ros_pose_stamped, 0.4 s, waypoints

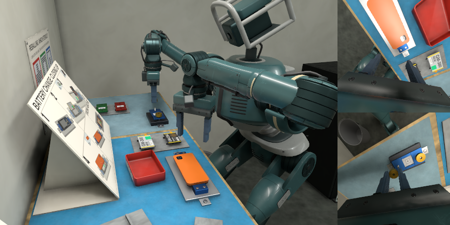R 293 -245 75, 0 -1 -100, 48 88 -1, 24. L 347 105 81, 1 0 -100, 53 -85 0, 70. Base. Camera 755 670 442, -46 -80 -39, -86 50 -1
right_pose: {position: {x: 0.2930, y: -0.2455, z: 0.0748}, orientation: {x: 0.250, y: 0.968, z: -0.006, w: 0.001}}
right_gripper: {position: 0.0240}
left_pose: {position: {x: 0.3467, y: 0.1050, z: 0.0807}, orientation: {x: 0.962, y: 0.275, z: 0.005, w: 0.001}}
left_gripper: {position: 0.0701}
base: {forward: 0.0000, left: 0.0000, turn_left: 0.000}

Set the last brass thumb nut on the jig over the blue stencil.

right_pose: {position: {x: 0.2976, y: -0.2325, z: 0.0655}, orientation: {x: -0.078, y: 0.997, z: -0.004, w: 0.000}}
right_gripper: {position: 0.0182}
left_pose: {position: {x: 0.3465, y: 0.1049, z: 0.0809}, orientation: {x: 0.962, y: 0.275, z: 0.005, w: 0.001}}
base: {forward: -0.0002, left: 0.0002, turn_left: 0.000}
